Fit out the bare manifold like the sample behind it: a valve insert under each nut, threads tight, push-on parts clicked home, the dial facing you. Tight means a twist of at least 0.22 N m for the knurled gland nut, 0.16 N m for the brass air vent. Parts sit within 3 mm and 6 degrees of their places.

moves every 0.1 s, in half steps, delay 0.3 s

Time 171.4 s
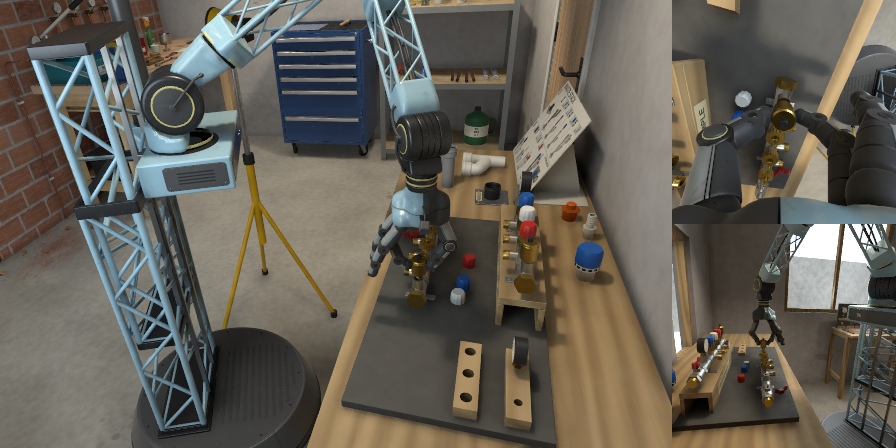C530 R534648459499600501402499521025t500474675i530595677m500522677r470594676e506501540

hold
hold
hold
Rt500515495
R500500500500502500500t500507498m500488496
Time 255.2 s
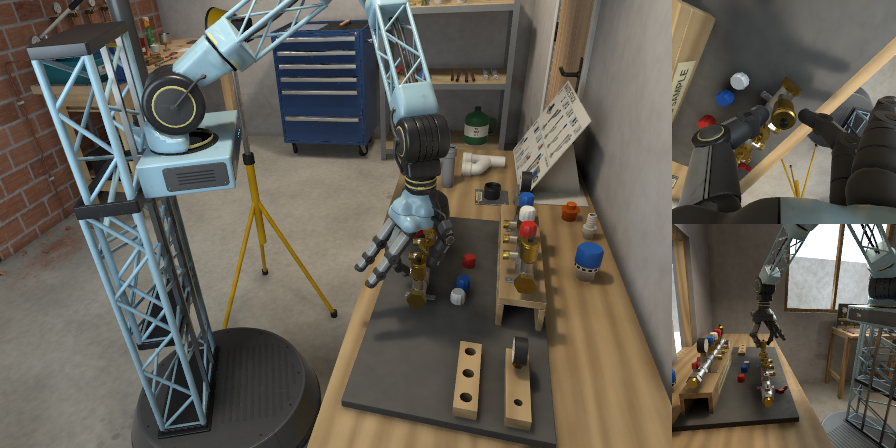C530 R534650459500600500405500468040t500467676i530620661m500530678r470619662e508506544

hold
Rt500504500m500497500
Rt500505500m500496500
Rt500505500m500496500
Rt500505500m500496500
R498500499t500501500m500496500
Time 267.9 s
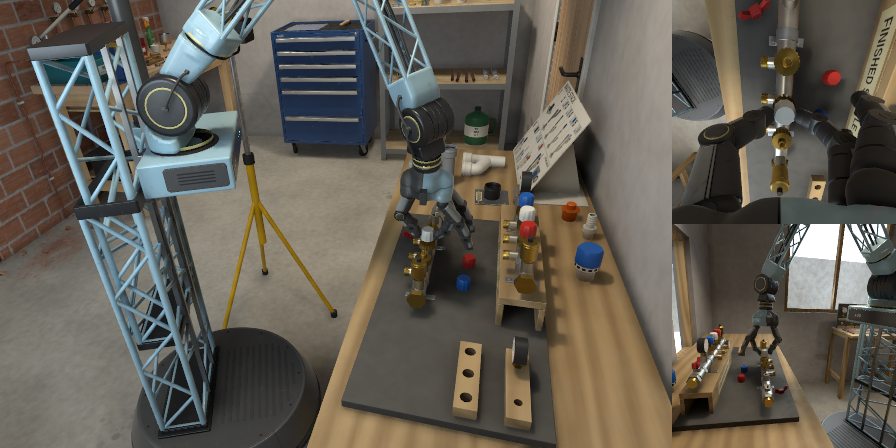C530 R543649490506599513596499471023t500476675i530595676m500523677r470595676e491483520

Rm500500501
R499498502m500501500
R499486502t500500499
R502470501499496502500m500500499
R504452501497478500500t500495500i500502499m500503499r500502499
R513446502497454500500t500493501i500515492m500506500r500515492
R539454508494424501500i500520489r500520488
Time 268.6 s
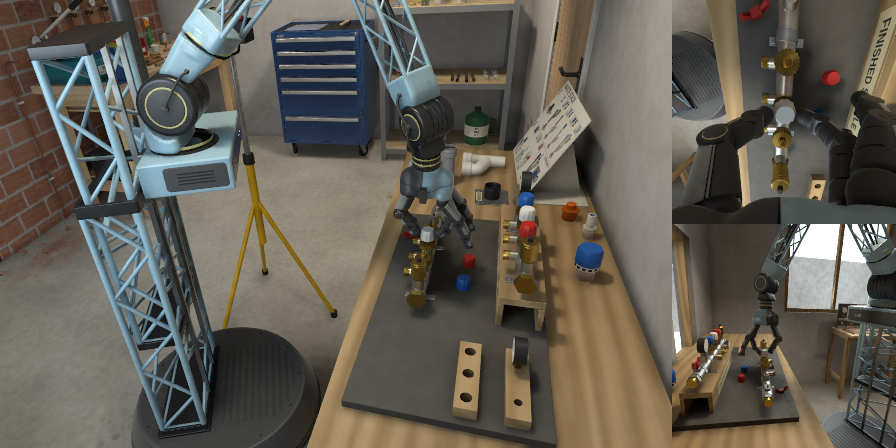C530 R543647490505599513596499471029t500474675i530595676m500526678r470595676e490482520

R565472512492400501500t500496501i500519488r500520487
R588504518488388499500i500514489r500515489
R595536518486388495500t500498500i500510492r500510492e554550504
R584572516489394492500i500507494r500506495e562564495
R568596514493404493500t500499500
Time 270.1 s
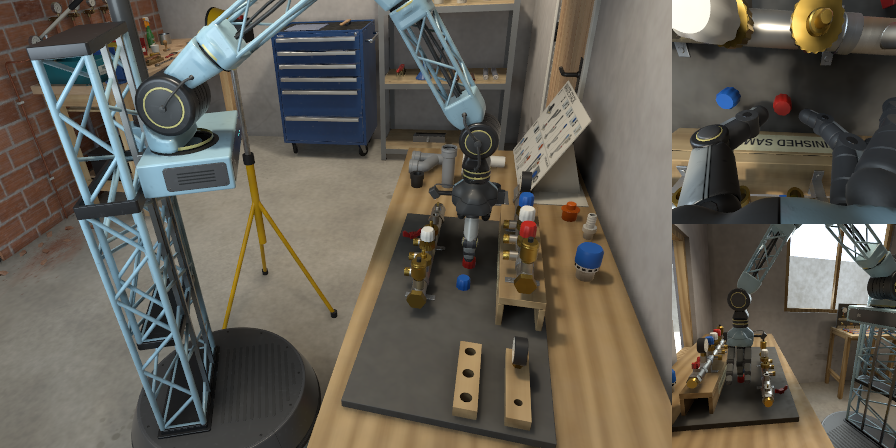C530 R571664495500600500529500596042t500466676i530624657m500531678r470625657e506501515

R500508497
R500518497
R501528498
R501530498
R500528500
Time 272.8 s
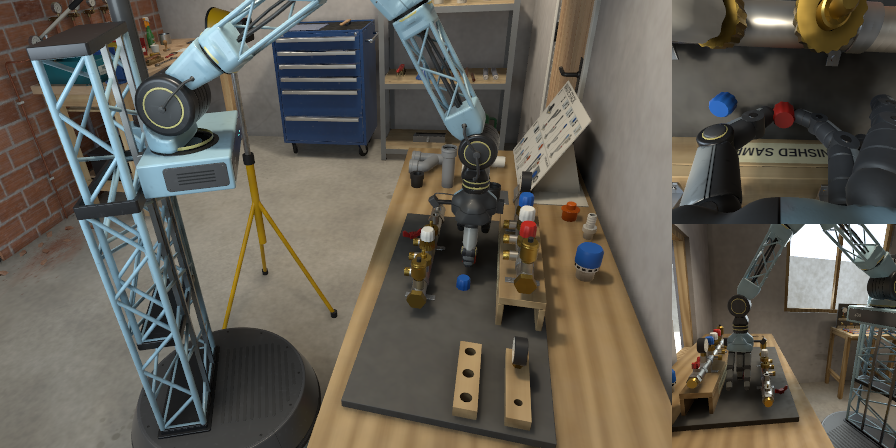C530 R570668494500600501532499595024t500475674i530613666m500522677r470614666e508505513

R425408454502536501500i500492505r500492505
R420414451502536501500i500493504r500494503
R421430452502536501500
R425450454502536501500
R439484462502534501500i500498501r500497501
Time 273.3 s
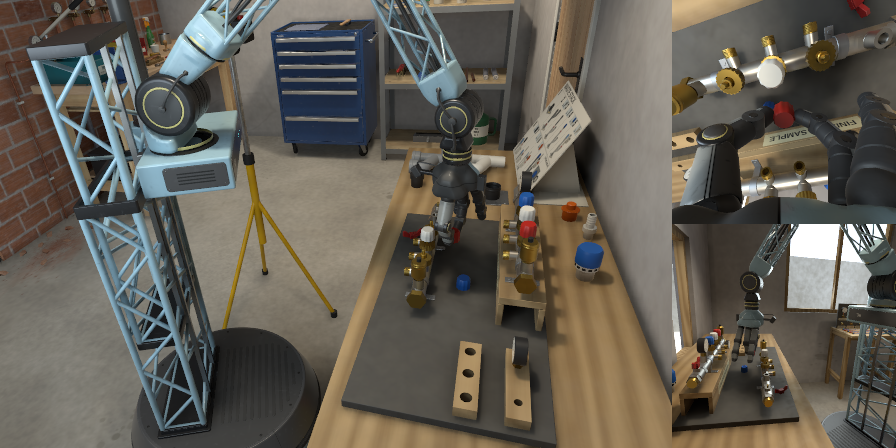C530 R556646485501600501560498580024t500475674i530601674m500522677r470601674e494486515

R456510472499532502500
R474526484499524502500r500496501
R489524495499514502500e517512504
R497518498500508500500e515512503
R500510500
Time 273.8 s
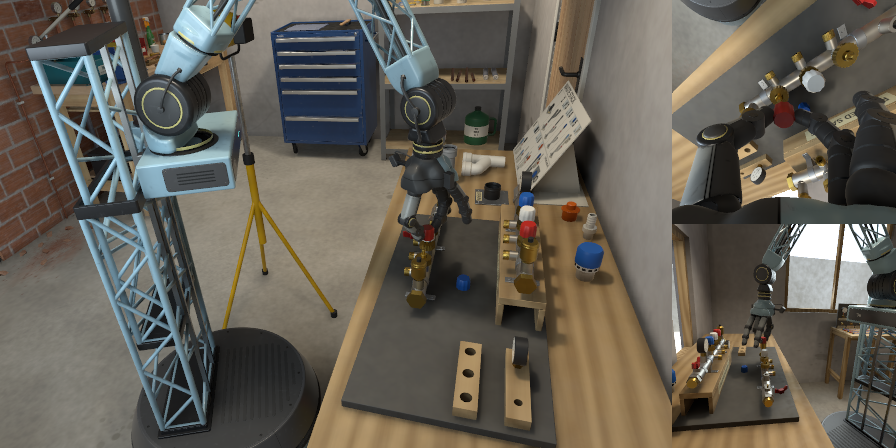C530 R540640476502600501581498559024t500475674i530598676m500522677r470596676e483476512

R500504500
hold
hold
hold
R499506502
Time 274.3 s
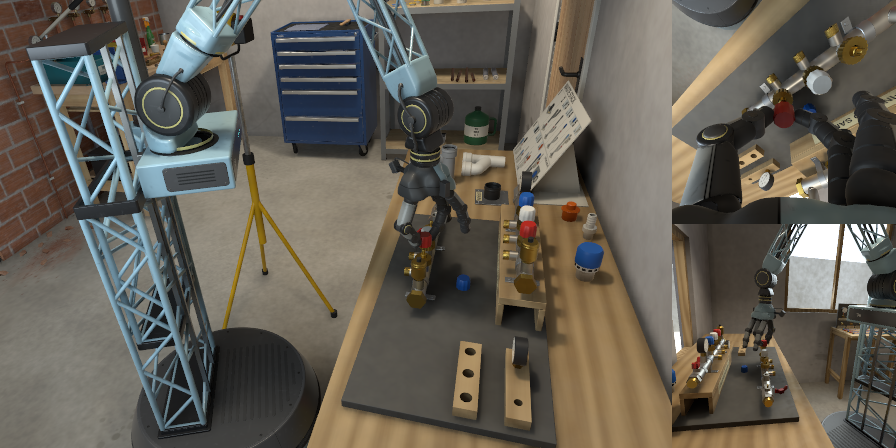C530 R539643475502600501584498554024t500475674i530597676m500522677r470594676e485478512

R497512500
R497516500
R497516500
R497516500
R500514500
R500512500
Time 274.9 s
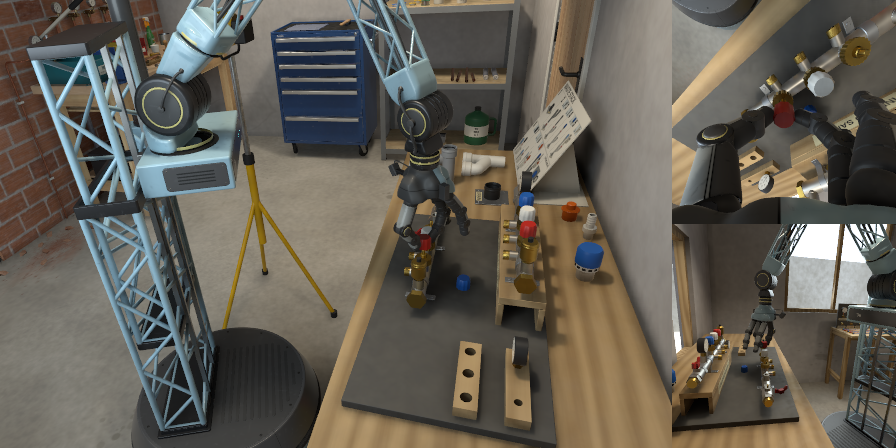C530 R539644476502600501584498555024t500475674i530597676m500522677r470594676e486479511

R499514502
R499516502
R499516502
R499516502
R499522502499500502500
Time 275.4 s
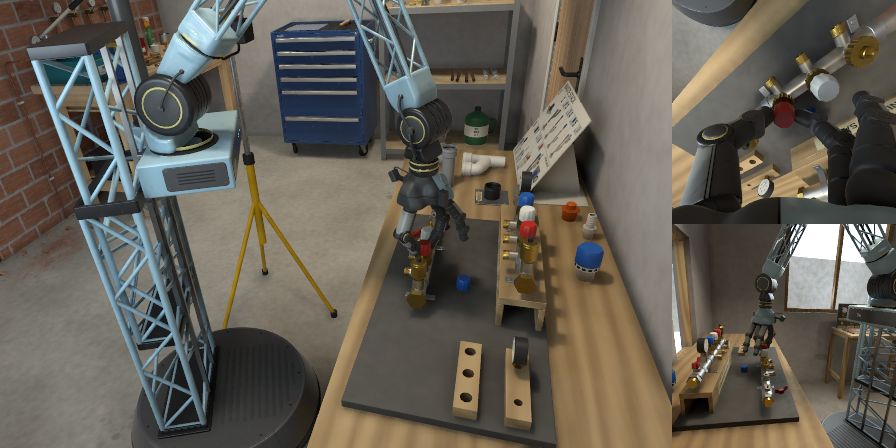C530 R539648476502600501584498555024t500475674i530597676m500522677r470594676e488481510

hold
hold
R499512502
R499506502
R499500502
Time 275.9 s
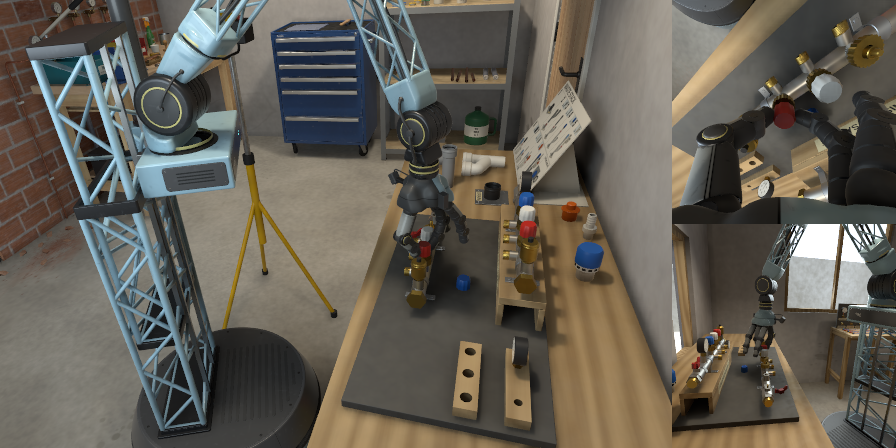C530 R539649475502600500584498554024t500476674i530597676m500523676r470594676e489482510

R499494502
R499494502
hold
hold
R499498502t500517494m500474489
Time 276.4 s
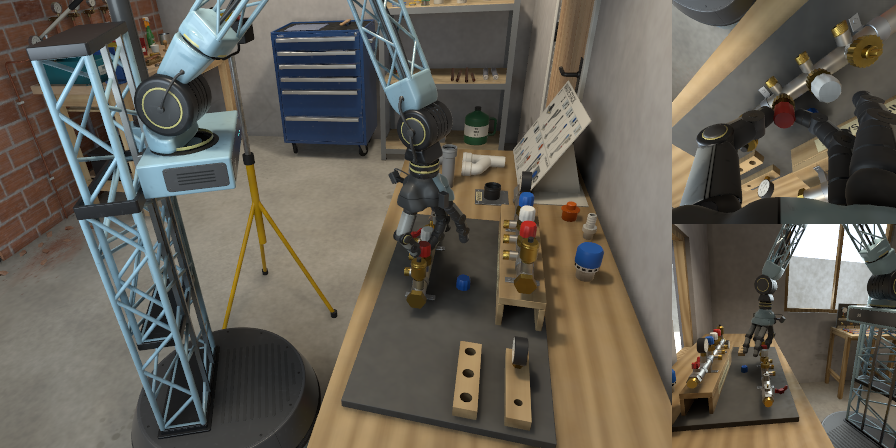C530 R539649475502600500584498554024t500476674i530597676m500523676r470594676e488481510

R499500502t500501500m500499500
Rt500499500m500500501
R499498502m500500499
R499488502t500500499m500499499
R500474500t500499500i500502499m500500499r500502499
R503456500500494500500t500496500m500504500
R510448500500486500500t500496500
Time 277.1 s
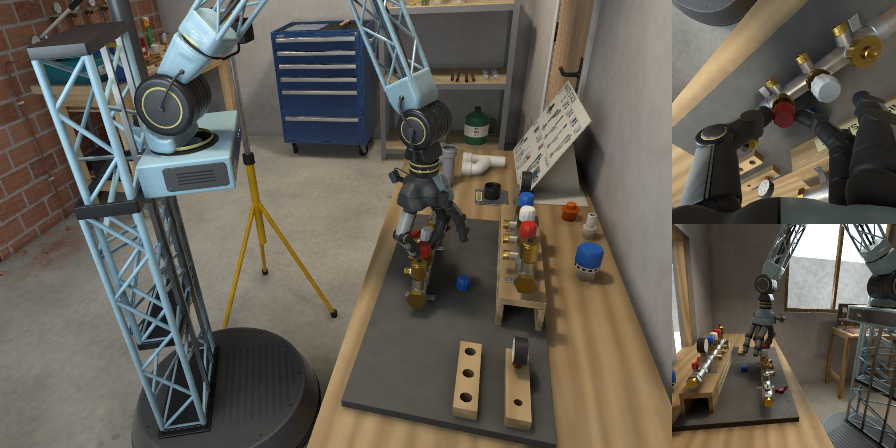C530 R539649476502600500584498555029t500473675i530597676m500525677r470594676e488481510

R530462496500476500500t500496501i500511493m500504501r500512494
R550486496499468502500t500497501i500516490m500503501r500519489
R571524494500464503500t500497501i500516490r500517490e545540492
R582552495499462502500i500515489r500516489e564562486
R577576496499464502500i500510492m500501500r500512492e571574476
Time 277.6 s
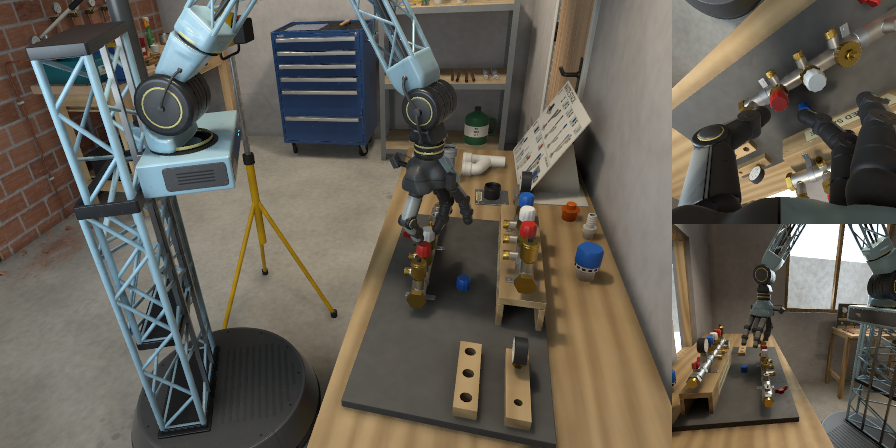C530 R541639476502600501579498562036t500470675i530601674m500529677r470598674e483476512

R564584496500468500500i500507494m500501500e564574472
R541580497500474500500t500499500r500504497
R524568497500480497500i500502498
R510546500500488497500r500501499
R503528500500494497500i500501499
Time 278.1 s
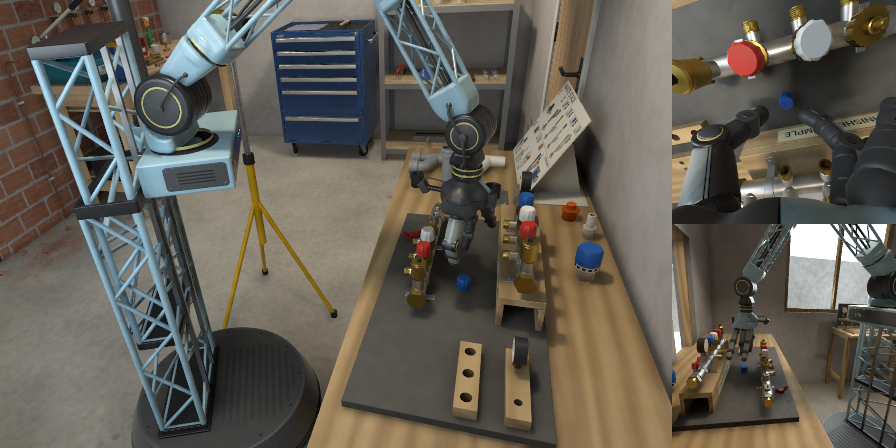C530 R560655474499600501553500585041t500467676i530623658m500531678r470623658e498491508

R500516500500496497500
R499510502r500502498
hold
R500500500500500500500
hold
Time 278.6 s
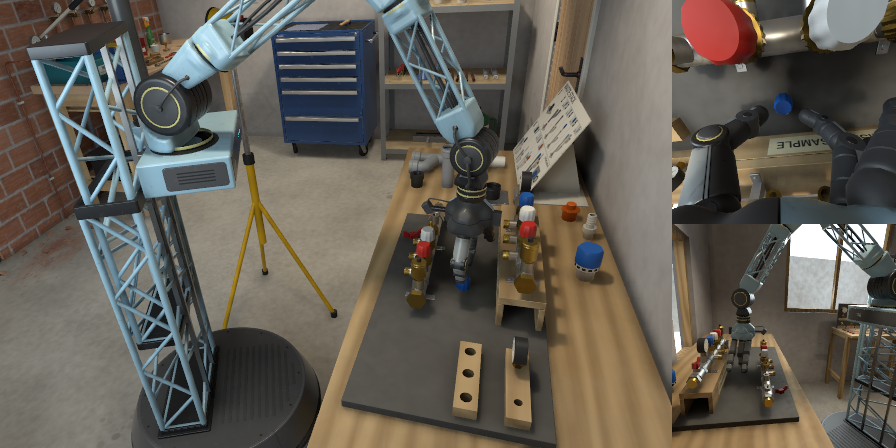C530 R562664474500600500546500589042t500467676i530625657m500531678r470623659e504500504

hold
R500508500
R500516500
R500526500
R500530500
R499528502
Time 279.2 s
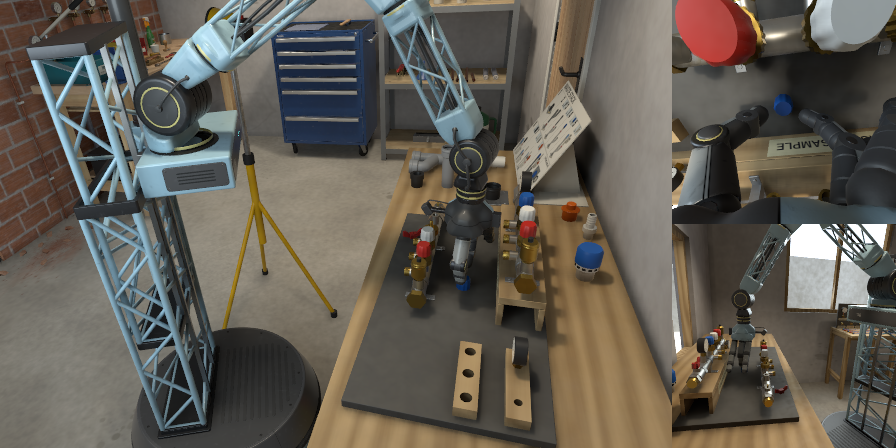C530 R562665474500600500546500589042t500467676i530625657m500531678r470623659e504500504

R499522502
R500512500
hold
hold
hold
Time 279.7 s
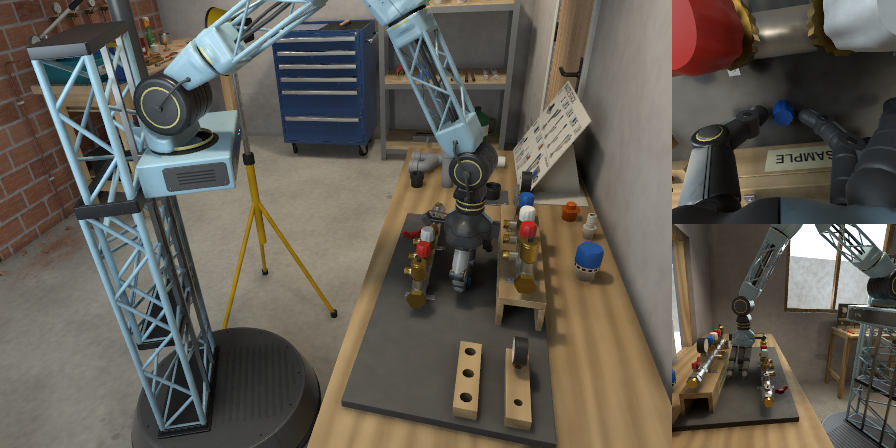C530 R563671474500600500546500589042t500467676i530625657m500531678r470623659e507505502

Rt500503500m500497500r500502498
R500502500t500505500m500495500
hold
Rt500504500m500496500
Rt500504500m500496500
Rt500504500m500496500
Rt500501500m500499500
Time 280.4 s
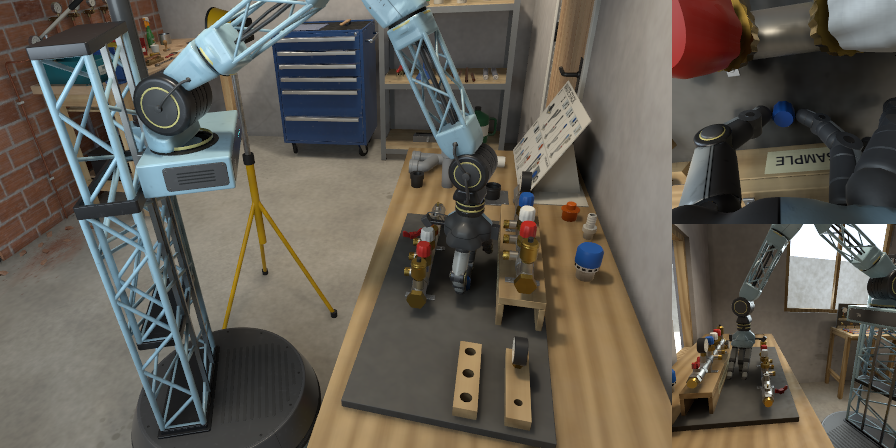C530 R563672474500600500546500589033t500471676i530625657m500527678r470622659e507505502

Rt500512496i500497503m500481493r500501499
Rt500524490i500493506m500463482r500497502
R499498502t500534483i500493506m500451471r500494505
R499486502t500533484i500492506r500492506
R500470503t500533484i500492506m500452472r500494504
R499444504500502500500i500492506r500496503
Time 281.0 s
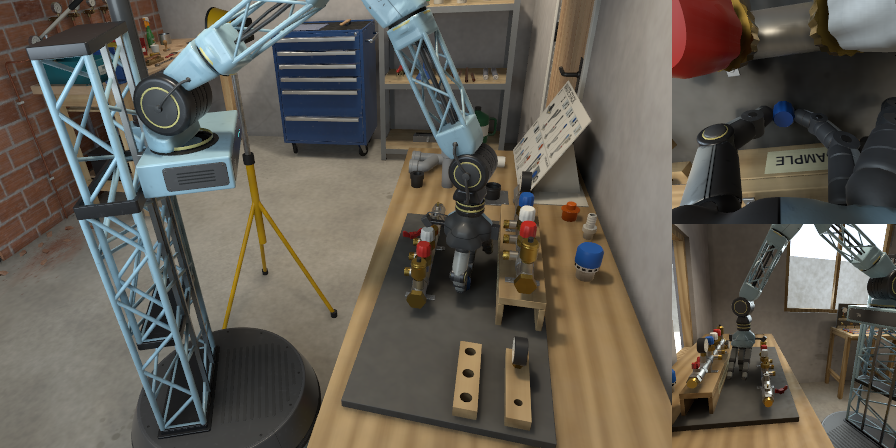C530 R563672474500600500546500589025t500474675i530622659m500523677r470620661e507505502

R496422509500506500500i500492505r500499500
R489402526500512500500i500492505e456432542
R482396543500520500500i500492505r500501499e448426559
R473402566502530501500i500492505r500495503e445426571
R465418581502538501500r500493504
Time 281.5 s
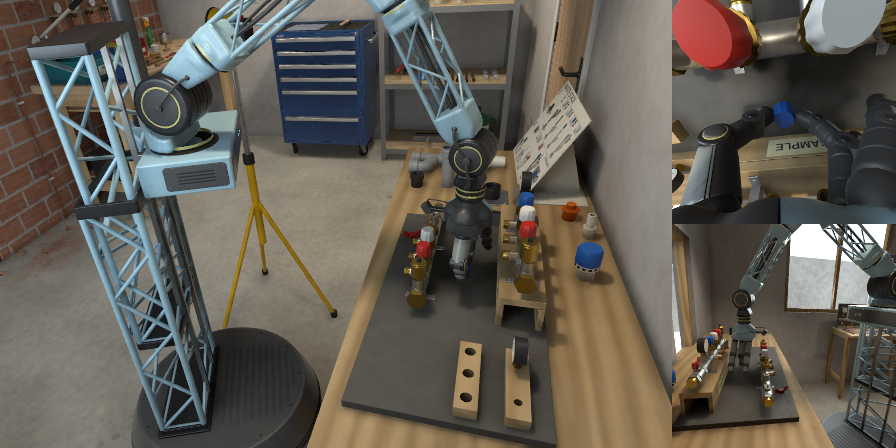C530 R562662475500600500547500588024t500475674i530610669m500523677r470607671e503498504

R461442593502542501500
R459466596502544501500
R465492583502538501500t500532485r500496502
R472510564500530500500
R483520537500518500500
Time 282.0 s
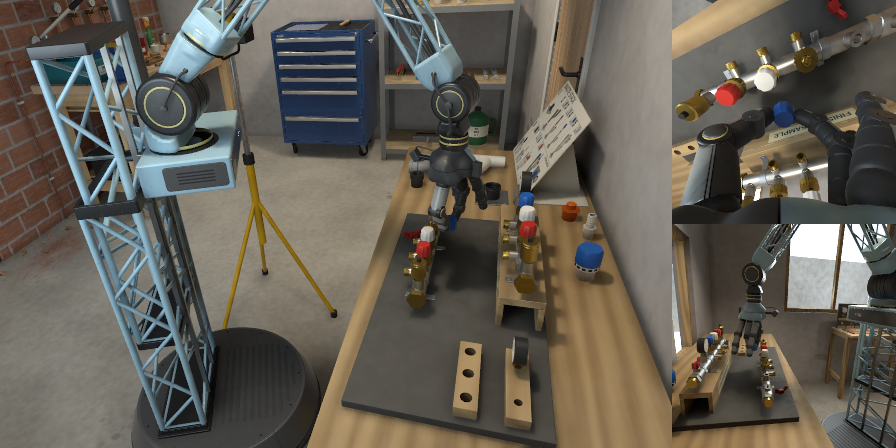C530 R556641489501600501566498575024t500475674i530600675m500523677r470603673e489480521

R493518520502508501500
R497514508502502501500r500498501
R499510502
hold
hold
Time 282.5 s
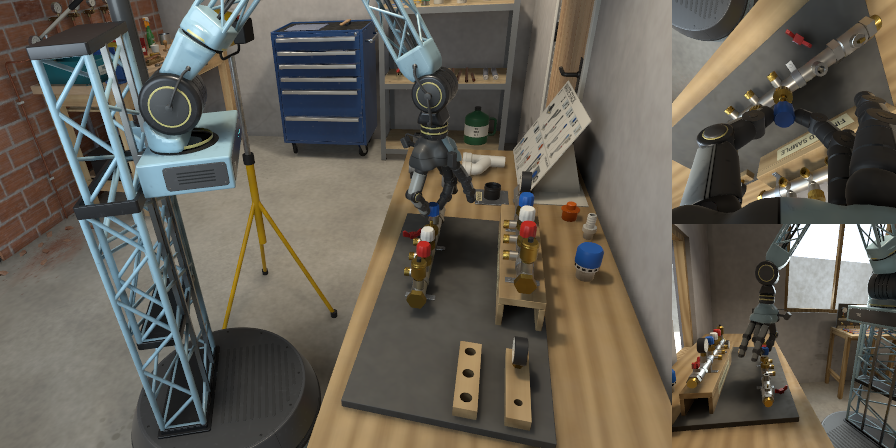C530 R549641506502600501584498555024t500475674i530599675m500523677r470598675e486478531

hold
R498506499
R497512500
R497518500501500498500
R497518500
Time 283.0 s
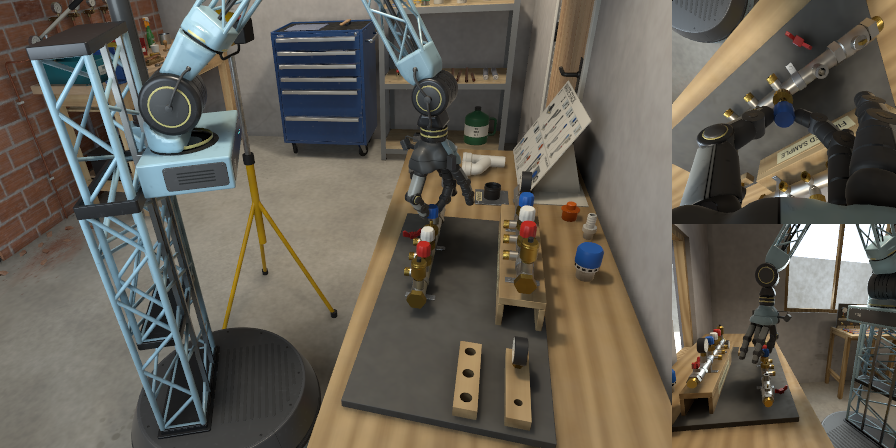C530 R549643506502600501584498554024t500475674i530599675m500523677r470597676e487479531

R498516499
R500516500
R500516500
R499516502
R499514502
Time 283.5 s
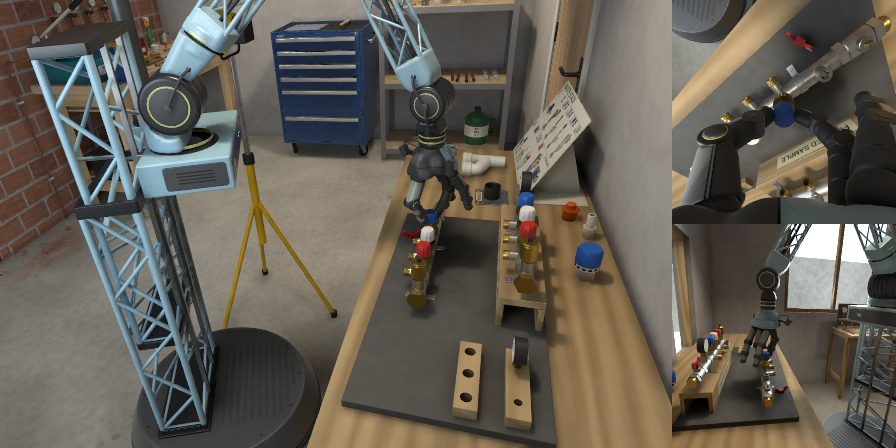C530 R548647507502600502584497554024t500475674i530599675m500523677r470597676e489480529

R499516502
R499520502
R499524502
R499526502
hold
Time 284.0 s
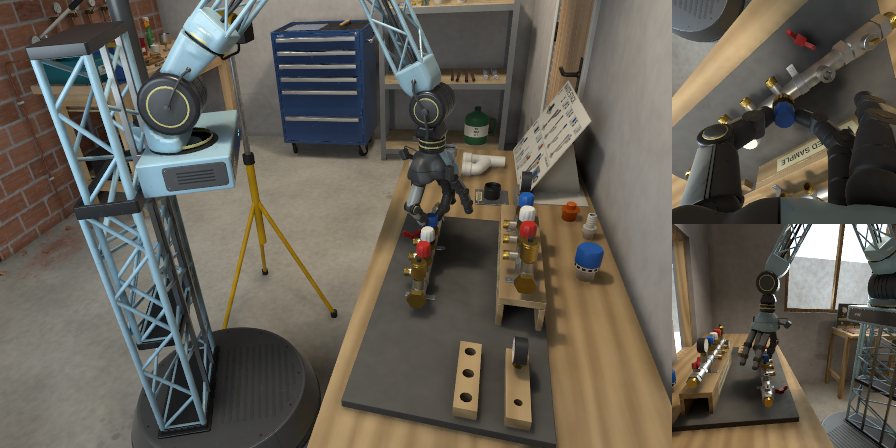C530 R548649506503600502584497554024t500476674i530599675m500523677r470597676e490482529

hold
R499514502
R499506502e502504511
R499500502e499500512
R498494503e496496509
R499494502e497496505
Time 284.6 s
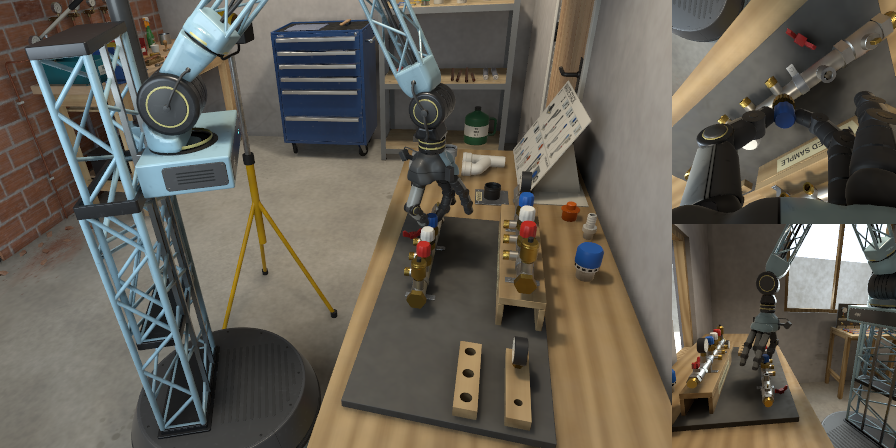C530 R548649506503600502584497554024t500476674i530599675m500523677r470597676e490482528

Re496496502
hold
R497494500
Rt500525490m500462481
R499498502t500509497m500486495
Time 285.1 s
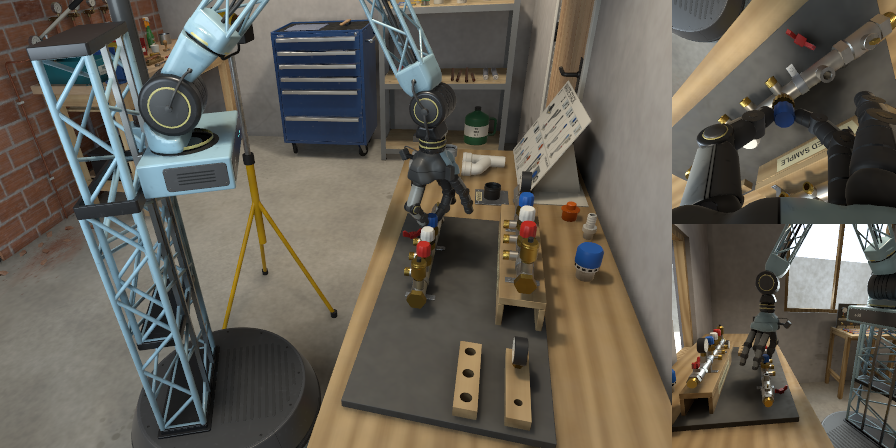C530 R549649506502600502584497554024t500476674i530599675m500523677r470597676e490482530

R499500502t500499500m500499500
Rm500501500
R499498502t500499500
R497488500
R499472502500498500500t500498500m500502500
R498456503500486500500t500497499
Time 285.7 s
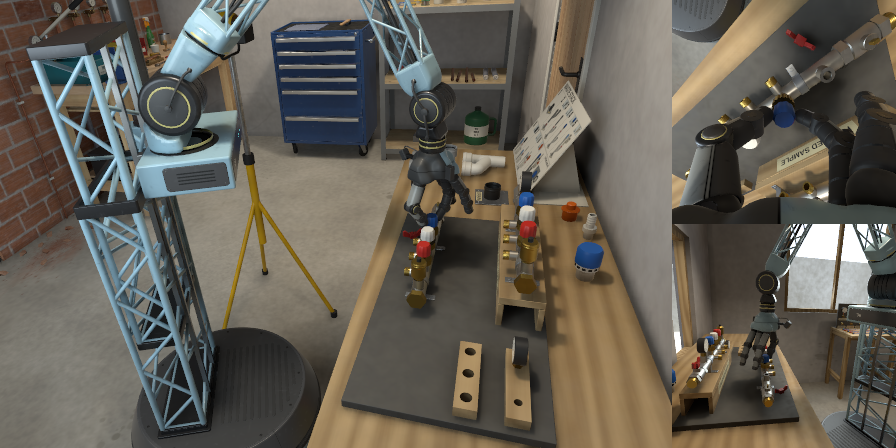C530 R549649506502600502584497554029t500473675i530599675m500525678r470597676e490482530

R496452509500470500500t500497500i500502499m500503500r500502499
R491466526499450502500i500513492m500503500r500514492
R486490547497436500500t500498501i500515491r500520487
R479524571497424500500t500498501i500514491r500520486
R474550585499420502500t500498501i500511492m500501500r500514489
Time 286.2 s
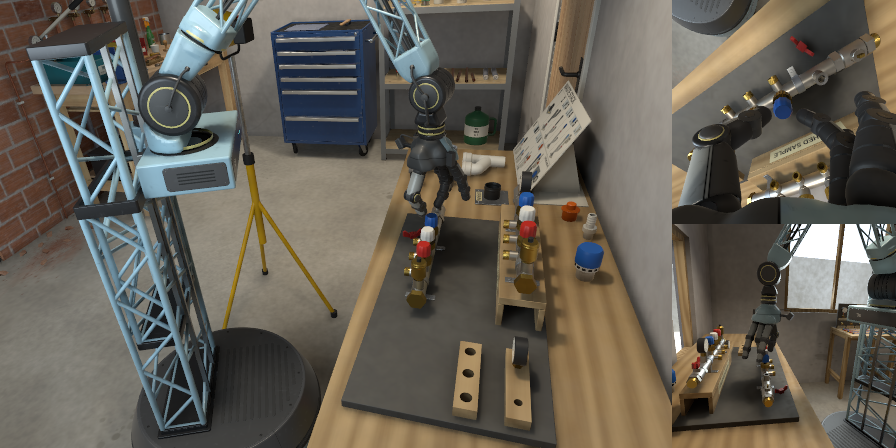C530 R548640508502600502575497566034t500471674i530600674m500528678r470598675e485477530

R477574581499422502500i500510492r500509493
R479586568499430502500i500505495
R485582546499444502500i500505495r500503498
R491566526500458500500
R496546512501474498500
